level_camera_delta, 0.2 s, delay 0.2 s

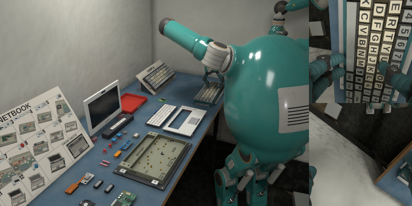R 653 447 1445, 0 100 0, -97 0 -25, 126, tips 0 -75 146, 12 74 147, -12 74 147. L 349 652 1465, 20 98 -1, -89 19 42, 48, tips 0 34 146, 12 -31 146, -12 -31 146. Base. Camera 710, -1 46 89, 100 2 0

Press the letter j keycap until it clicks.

R500500500 L499500500500500500498t500498499i500500500m500500500 B500500500
